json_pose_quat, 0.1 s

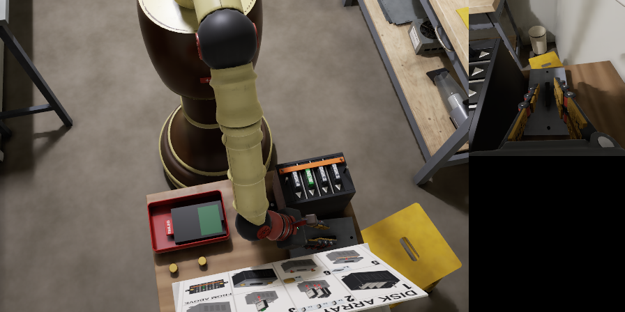R 700 240 97, 2 71 -71, 100 -3 -1, 34. Base. Camera 978 -26 1260, -42 5 -90, 15 99 -2
{"arm": {"position": [0.700, 0.240, 0.097], "rotation": [0.269, -0.666, -0.641, -0.270], "gripper": 0.034}, "base": [0.000, 0.000, 0.000]}

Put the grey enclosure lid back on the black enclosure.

{"arm": {"position": [0.700, 0.240, 0.092], "rotation": [0.268, -0.667, -0.640, -0.271]}}
